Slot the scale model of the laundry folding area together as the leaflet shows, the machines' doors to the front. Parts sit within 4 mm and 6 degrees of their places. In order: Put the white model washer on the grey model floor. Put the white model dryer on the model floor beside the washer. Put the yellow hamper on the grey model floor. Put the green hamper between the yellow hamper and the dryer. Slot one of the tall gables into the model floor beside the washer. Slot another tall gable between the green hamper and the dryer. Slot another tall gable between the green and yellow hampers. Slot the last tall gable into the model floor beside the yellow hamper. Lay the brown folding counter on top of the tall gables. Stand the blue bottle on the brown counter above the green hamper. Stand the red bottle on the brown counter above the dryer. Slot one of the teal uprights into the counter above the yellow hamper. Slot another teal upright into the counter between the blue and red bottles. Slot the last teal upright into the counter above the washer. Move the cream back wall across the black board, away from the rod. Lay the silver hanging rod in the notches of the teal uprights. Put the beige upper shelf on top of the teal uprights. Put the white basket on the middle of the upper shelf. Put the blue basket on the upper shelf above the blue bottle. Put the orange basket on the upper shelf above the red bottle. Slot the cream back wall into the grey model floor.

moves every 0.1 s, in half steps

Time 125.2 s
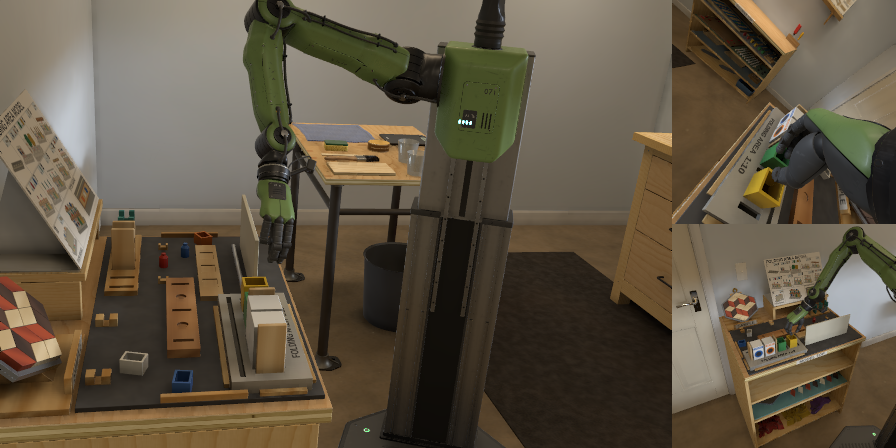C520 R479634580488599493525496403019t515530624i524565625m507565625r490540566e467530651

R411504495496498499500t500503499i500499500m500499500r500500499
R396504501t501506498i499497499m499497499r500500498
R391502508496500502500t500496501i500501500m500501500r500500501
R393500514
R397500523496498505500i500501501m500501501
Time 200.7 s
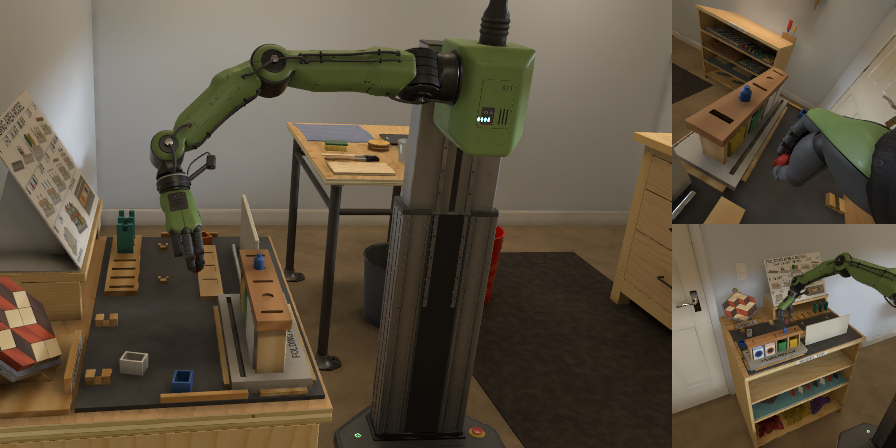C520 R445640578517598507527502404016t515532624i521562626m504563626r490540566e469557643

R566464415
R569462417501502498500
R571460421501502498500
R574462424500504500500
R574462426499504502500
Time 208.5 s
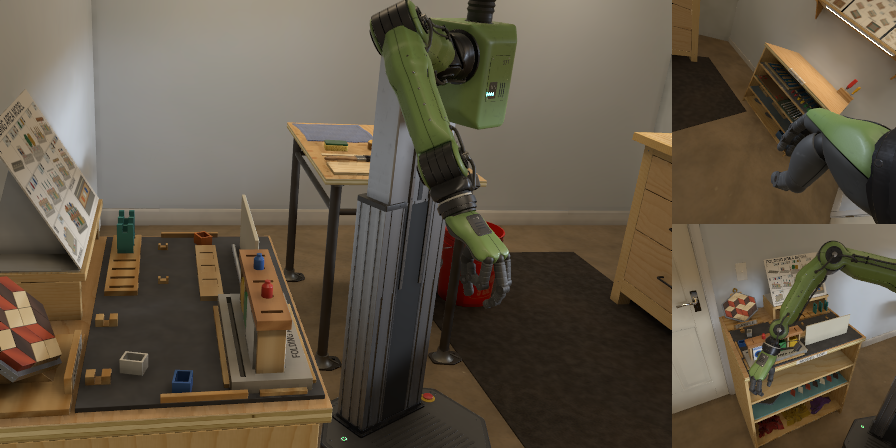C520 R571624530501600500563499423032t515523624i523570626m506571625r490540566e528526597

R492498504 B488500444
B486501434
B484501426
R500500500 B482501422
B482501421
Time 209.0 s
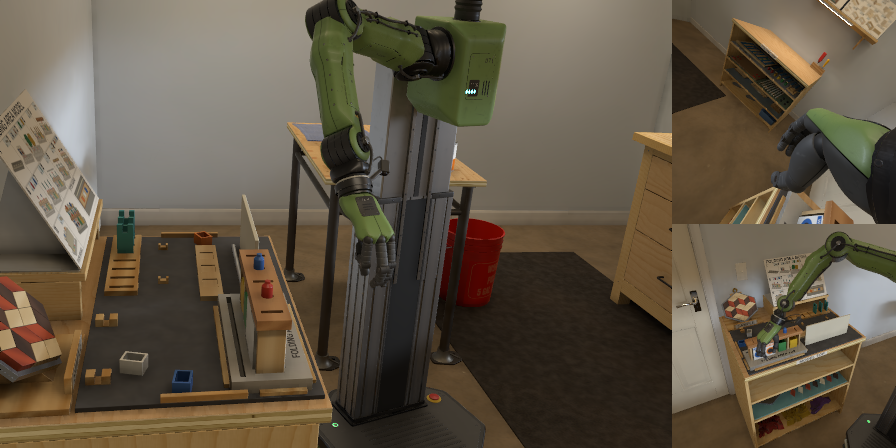C520 R521624544501600499543499410032t515523624i523570626m506571625r490540566e498527618

R500498503 B482501422
B484501426
B485501433
B487501443
R504500498 B490500456
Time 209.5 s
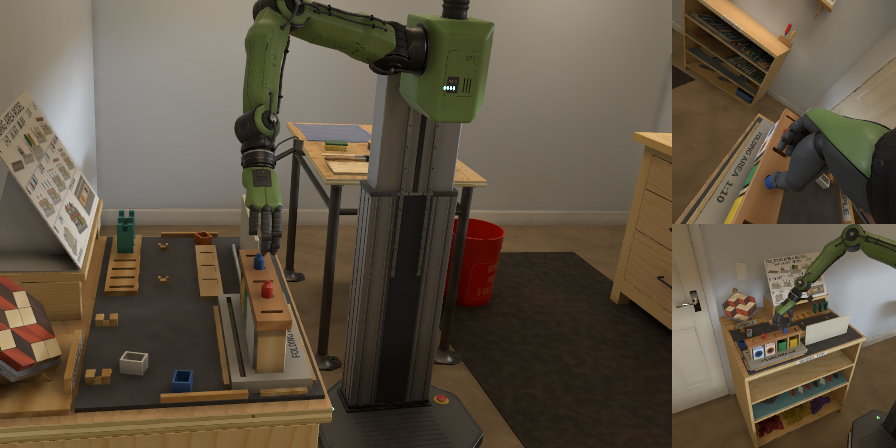C520 R475624570501600499519499402032t515523624i523570626m506571625r490540566e471527647

B493500470
R505500497 B497500485
R507500495
hold
hold
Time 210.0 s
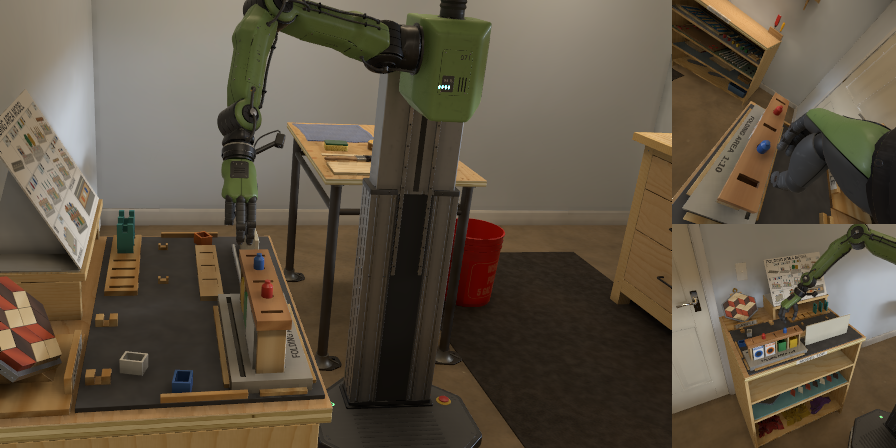C520 R467624577501600499513499401032t515523624i523570626m506571625r490540566e466526654

hold
hold
hold
hold
R473506512500498500500t500501500i500498500m500499500
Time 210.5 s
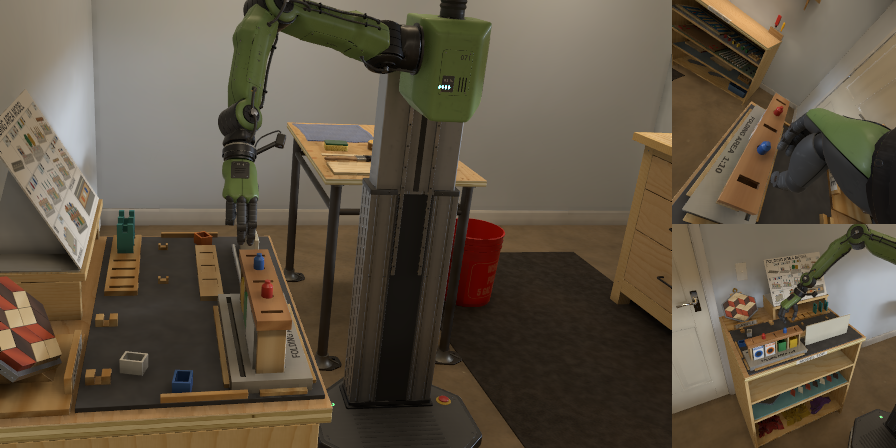C520 R467624577501600499514499401032t515523624i523570626m506571625r490540566e467526654

R442510525501496498500t500504500i500494500m500495500
R415514542503496497500
R404516549501494498500t500504500i500495500m500495500
R402518555502494501500t500503500
R405516557502494501500i500498500
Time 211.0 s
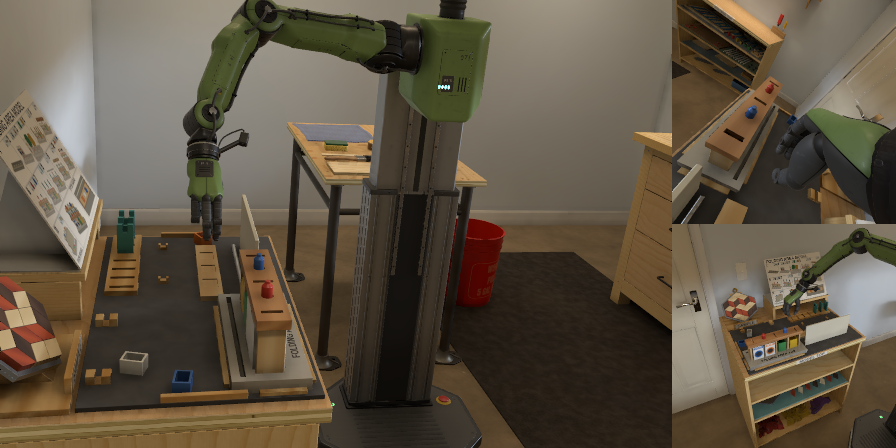C520 R449627586502600500517500402021t515528624i523564626m506565625r490540566e458535664

R410516561500496503500t501511497i500494498m500494498r500500498
R412516565500496503500t500502500i500499500m500499500r500500499
R412516568500496503500t501508498i500497499m500496499r500500498
R414516572499496504500t500496502i500504501m500503501r500500501
R417516574499496507500
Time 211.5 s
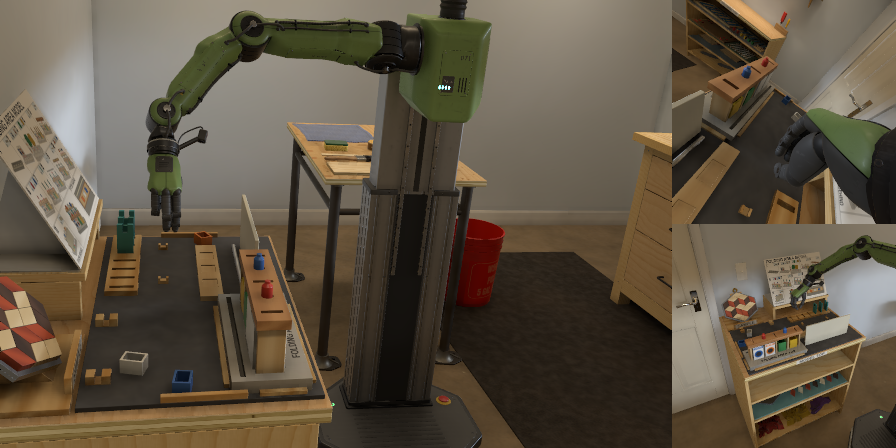C520 R424632604500600500522500402010t516535623i523560625m506561624r490540564e452544675

R422514578499498507500
R426514582499498507500
R430514584498498509500t500499500
R430512587500498510500
R433514590500500510500
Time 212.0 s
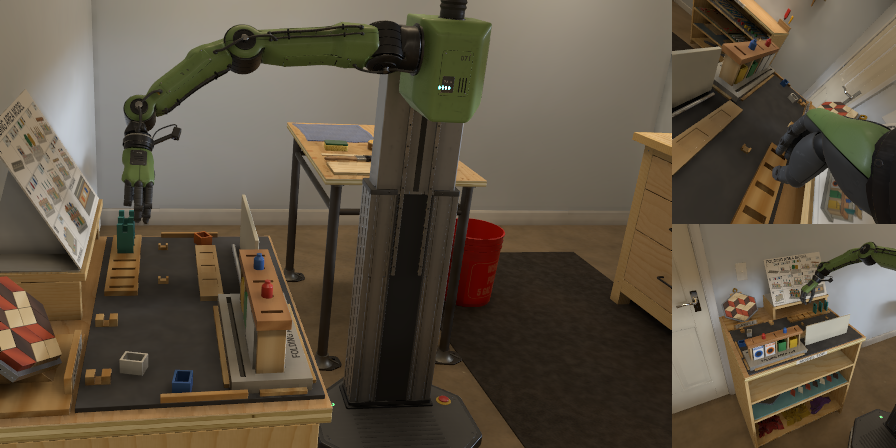C520 R404635625493600498524500403018t515531624i523564626m506564625r490540566e449553686

R437516591498500512500
R444520586497502513500
R464524561498502512500
R484526533498504509500
R494516511
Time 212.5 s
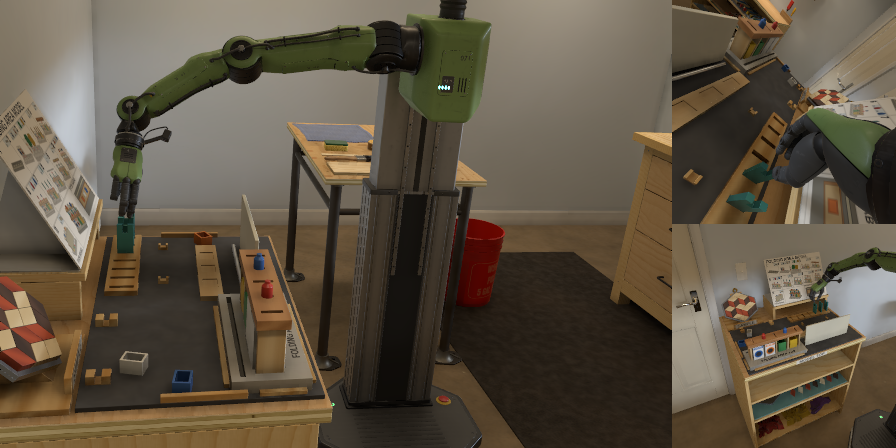C520 R392641643484599496523500403018t515530624i523564626m506564625r490540566e448560695

R499506502
hold
hold
hold
hold
R500504500
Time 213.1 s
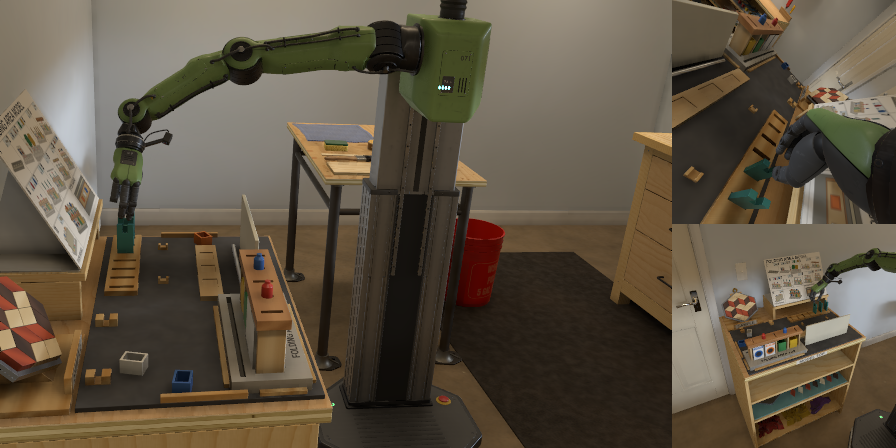C520 R392641643484599496522500402018t515530624i523564626m506564625r490540566e448560695

R500518500e500516500
R500534500e500534500
R500548500e500544500
R500552500e500548500
R500546500e500546500
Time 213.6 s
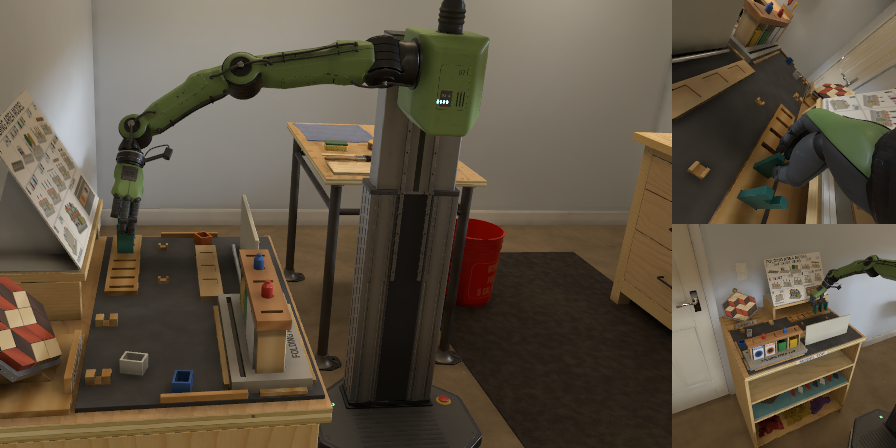C520 R392651643483599496522500402018t515530624i523564626m506564625r490540566e448569695

R500532500e500534500
hold
hold
hold
hold
hold
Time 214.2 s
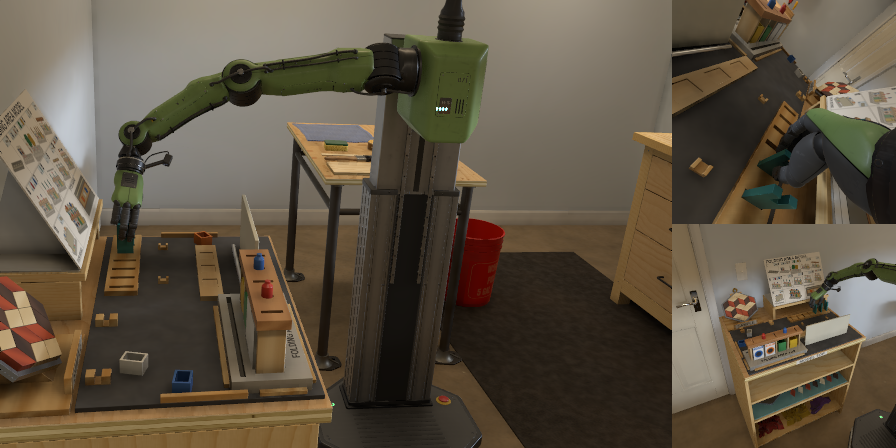C520 R392654643483599496522500402018t515530624i523564626m506564625r490540566e448573695

Rt500507500i498492500m498492500
R500500500
hold
Rt500503500
Rt500505499i499496499m500497500
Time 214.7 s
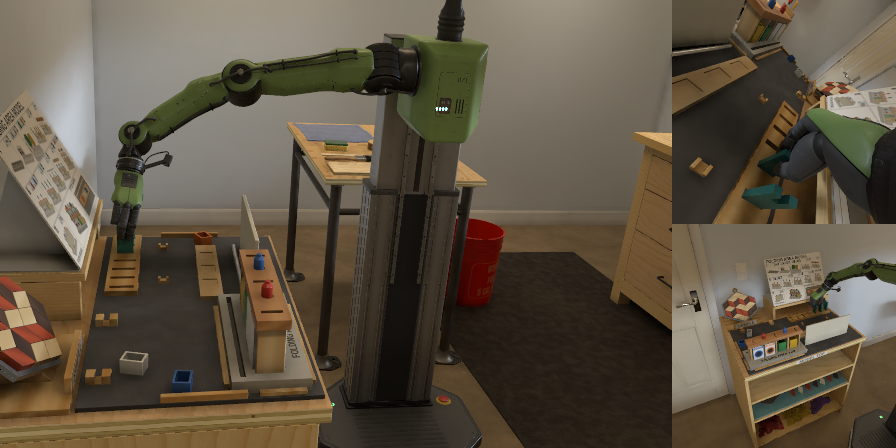C520 R392655643483599496522500402006t515535625i521557626m504557626r490540566e448573695

Rt500508498i499495498m500496499
Rt500510498i499494498m500495499
Rt501512496i499494497
Rt501513496i499493497m501495498
Rt501514495i500493497m501495497
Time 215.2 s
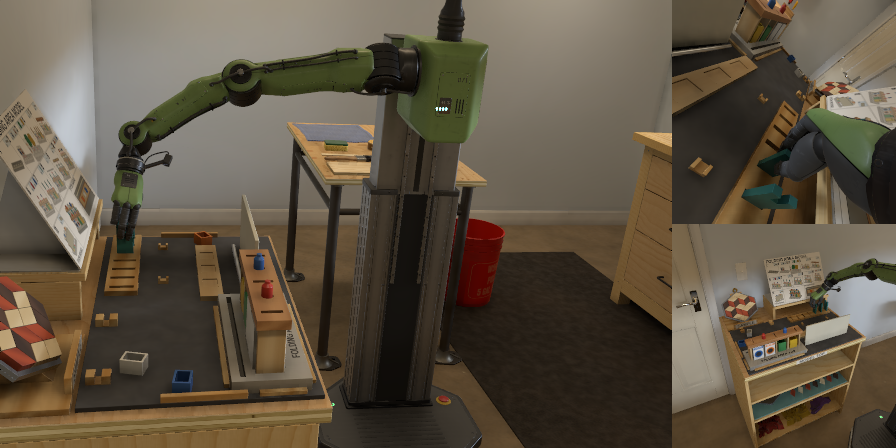C520 R392655643483599496522500402004t515537625i520557625m504556626r490540566e448573695

hold
hold
hold
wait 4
R500496500
R500486500e500486500
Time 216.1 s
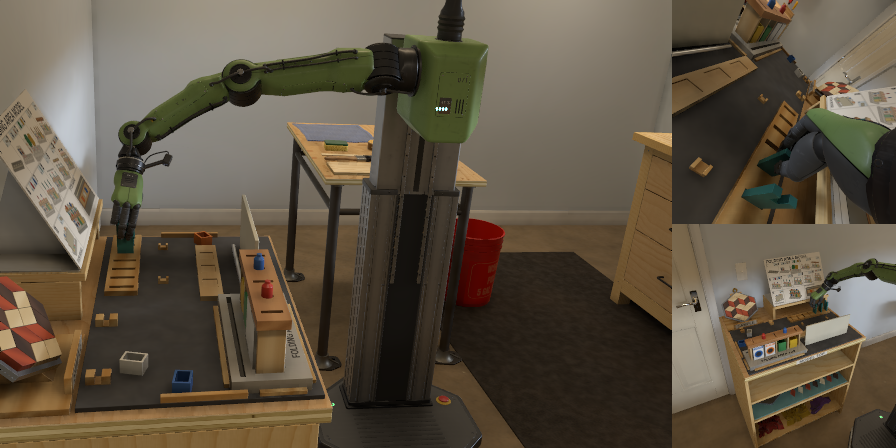C520 R391654643484599496522500402004t515537625i521557625m504556626r490540566e448573695

R500470500e500470500
R503454500e500458500
R503444500e500450497
R503442500e500450497
R502448501e500452497
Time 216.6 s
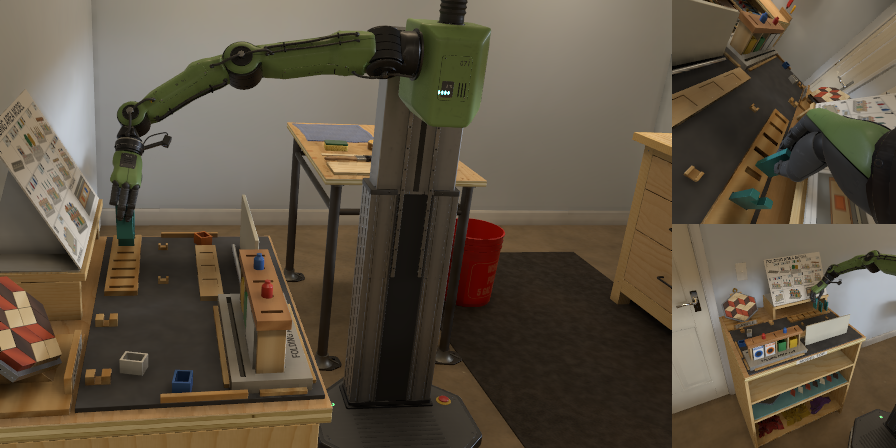C520 R391642643484599496523500403004t515537625i521557625m504556626r490540566e448563695

R502452501500500503500e500454500
R502452501e500454500
R504450501e500452500
R504452501e500454500
R504462501e500456503
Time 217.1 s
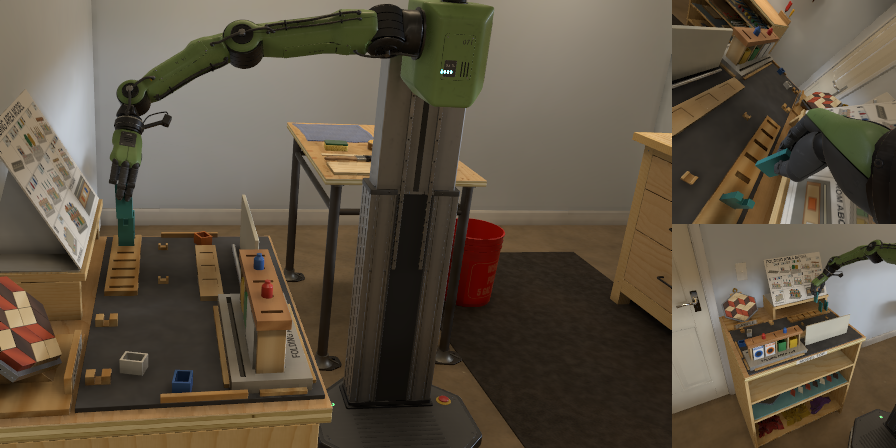C520 R391630643484599496523500403004t515537625i521557625m504556626r490540566e448550695

R502478501e499472504
hold
hold
hold
hold
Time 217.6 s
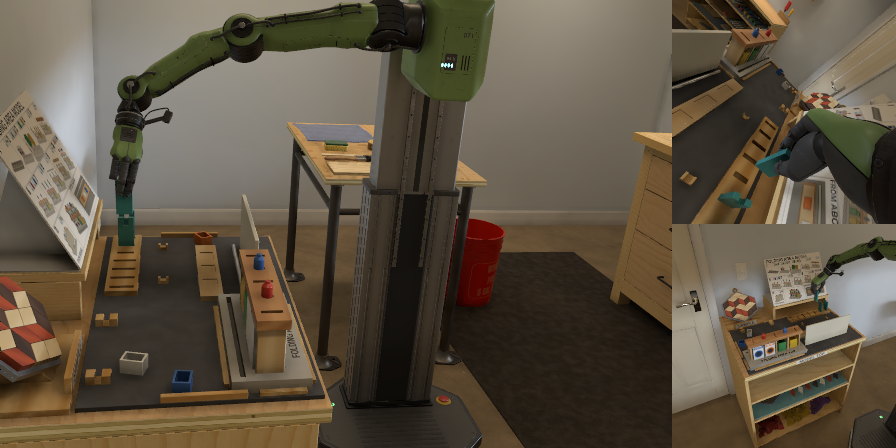C520 R391628643483598496523500403004t515537625i521557625m504556626r490540566e448547695

hold
R518496474500498497500
R537496445
R552494419499496494500
R563492412499496494500
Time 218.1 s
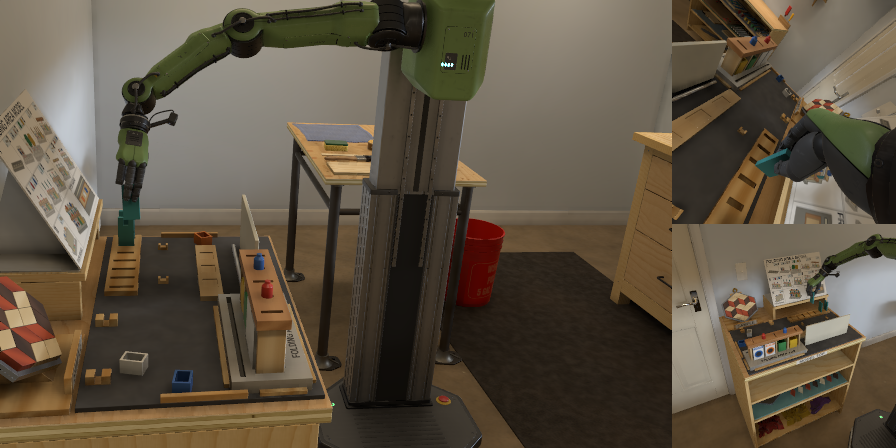C520 R399628631486599496524499403004t515537625i521557625m504556626r490540566e448543692

R570490410499496494500
R575486414499496494500
R576488418498496496500
R580488420498496496500
R584488424
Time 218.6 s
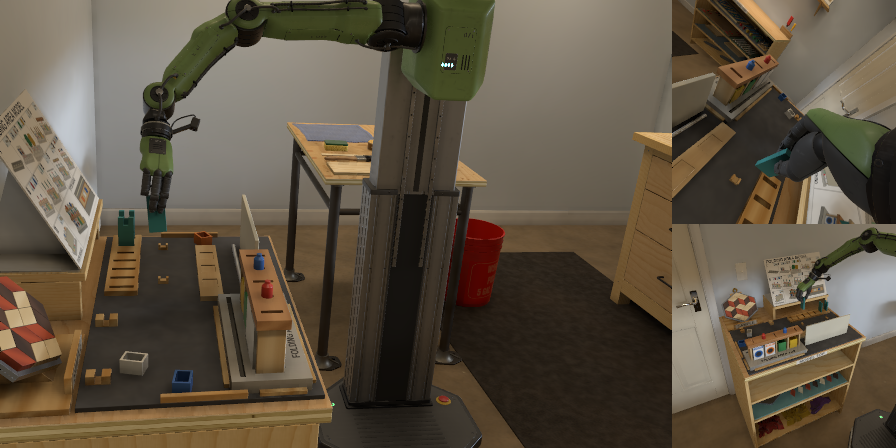C520 R419625610490599495528498404004t515537625i521557625m504556626r490540566e450536682

R586488428497498497500
R592486433
R596486438
R599484444497498500500
R600486449496498502500
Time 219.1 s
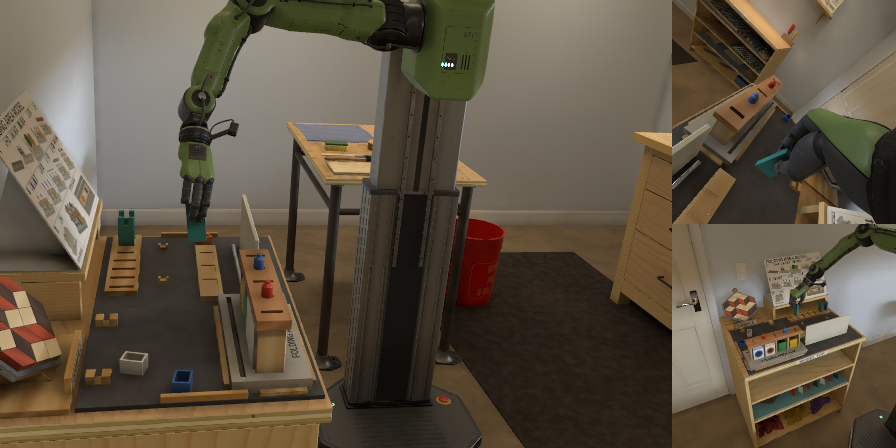C520 R441622595490599494528497404004t515537625i521557625m504556626r490540566e453527672

R603484455496500502500
R607484463497500503500
R609486470498502506500
R606492477501502508500
R574502488504502508500
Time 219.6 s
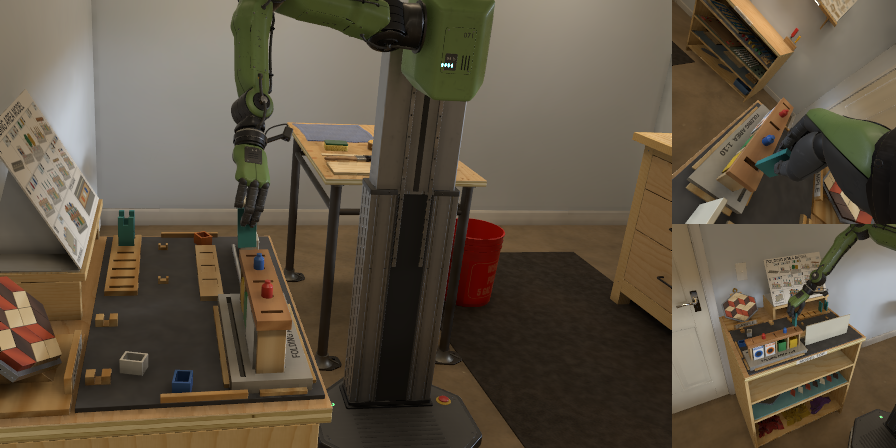C520 R470619585485599492528497404004t515537625i521557625m504556626r490540566e462517660

R538512494507502508500
R511512499
hold
hold
hold
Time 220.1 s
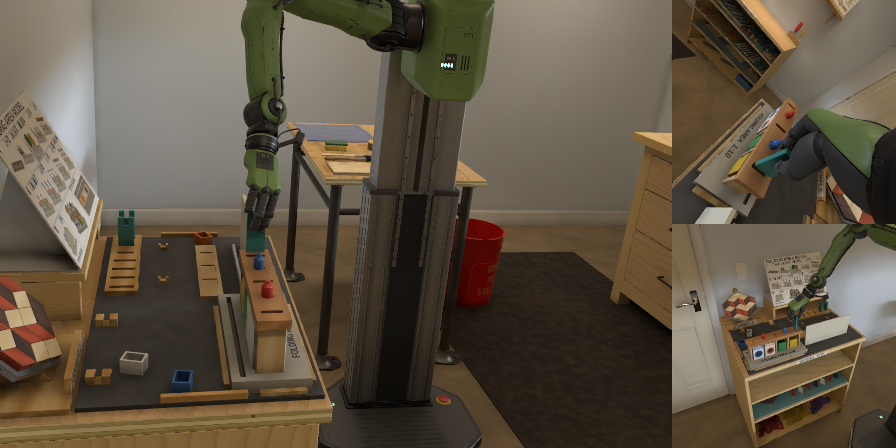C520 R472621585482598495527500404004t515537625i521557625m504556626r490540566e467515654

R502498501
R500498503
R499500502
hold
hold
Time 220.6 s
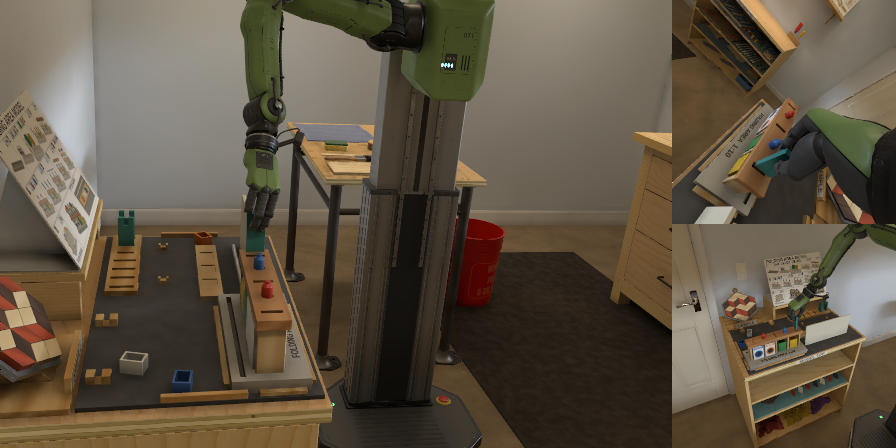C520 R472621585482598495527500404004t515537625i521557625m504556626r490540566e466515654

hold
hold
R502508501e500508500
R500522500e500522500
R500530500e500532500
R500524500e500526500
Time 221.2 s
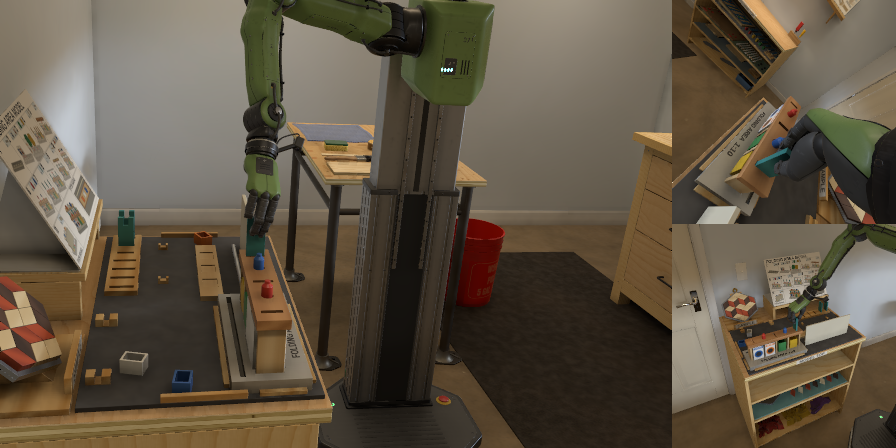C520 R472624585482598495527500404004t515537625i521557625m504556626r490540566e466519654

R500512500e500512500
hold
hold
hold
hold
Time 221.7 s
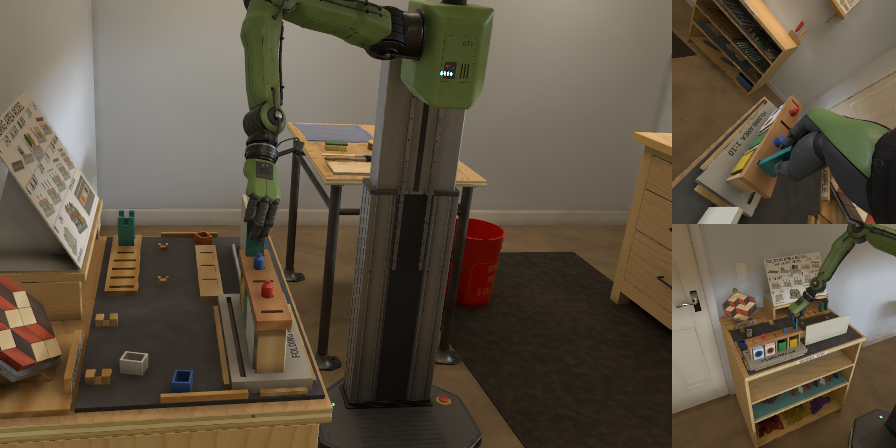C520 R472626585482598495527500404004t515537625i521557625m504556626r490540566e466520654

R500500500
R500494500e499494502
R500488500e499488502
hold
R502496501
hold
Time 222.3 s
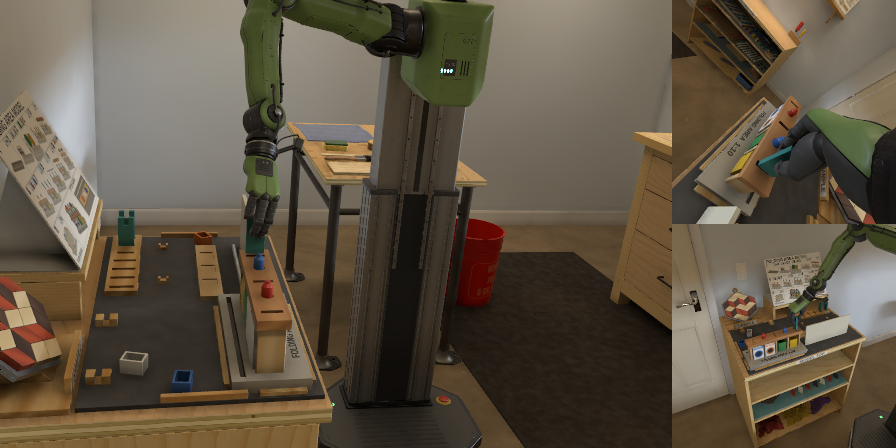C520 R472624585482598495527500404004t515537625i521557625m504556626r490540566e466519654

hold
hold
R501490498496498499500
R503484500494498498500
R502488501
R502494501498500499500
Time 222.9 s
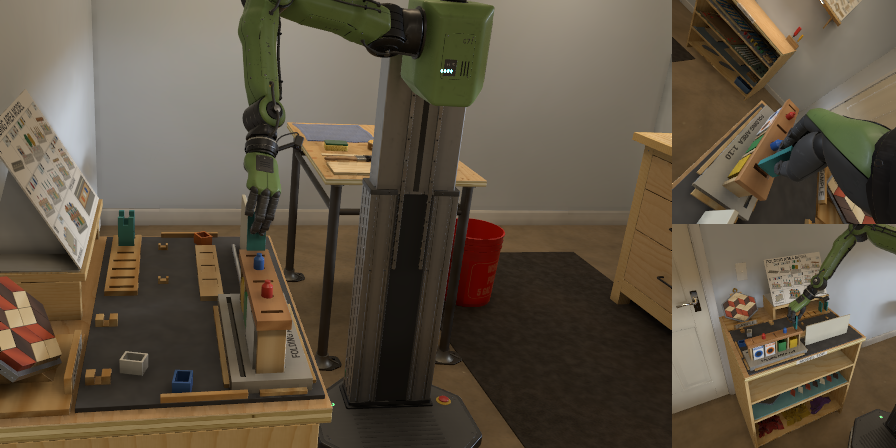C520 R472622585483598492528497404004t515537625i521557625m504556626r490540566e464519657

R500498500
hold
hold
R502508501e501508498
R502520501e501520498
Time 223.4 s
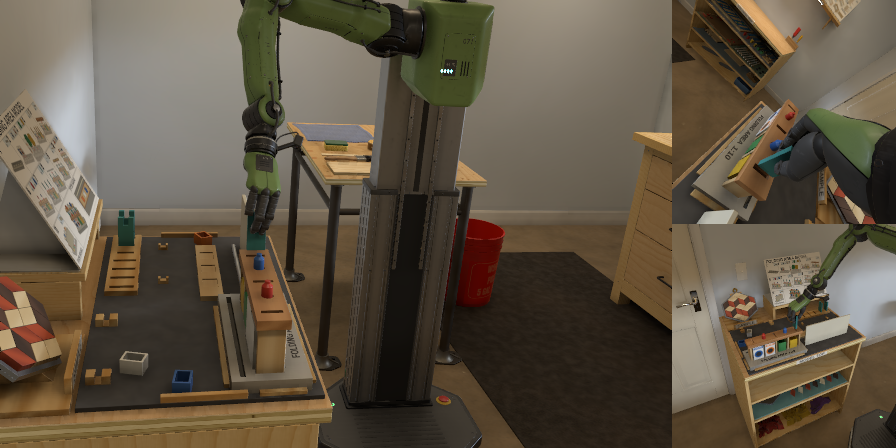C520 R472623585484598492528497404004t515537625i521557625m504556626r490540566e464519657

R500528500e501528498
R500522497e500522500
hold
hold
hold
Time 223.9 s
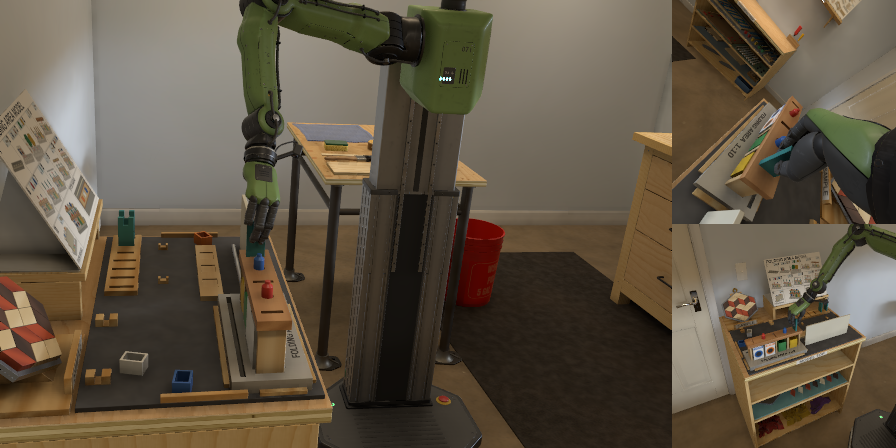C520 R472627585484598492528497404004t515537625i521557625m504556626r490540566e464523657

hold
hold
R500502500
R502506501e500506500
R502510501e500510500
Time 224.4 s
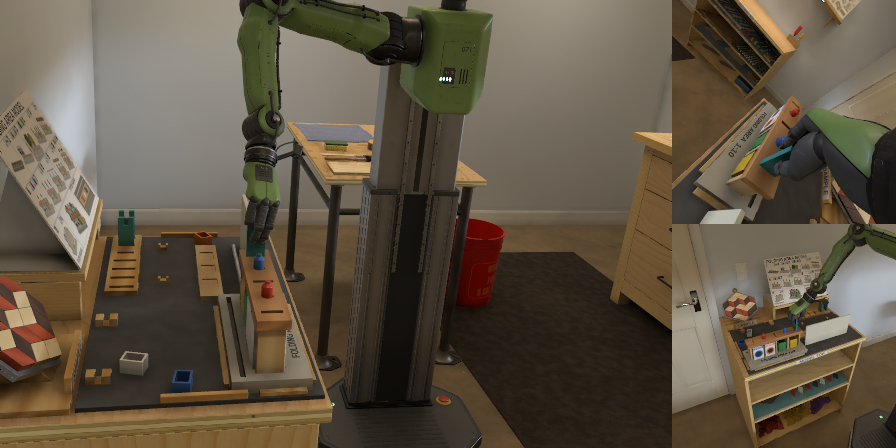C520 R472628585483598492528497404004t515537625i521557625m504556626r490540566e464524657

hold
hold
R500500500
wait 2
Rt500501500i500499500m500499500
Rt499500500i500499500m500499500
Rt500499500i500501500m500501500
Rt500498500i500503500m500503500
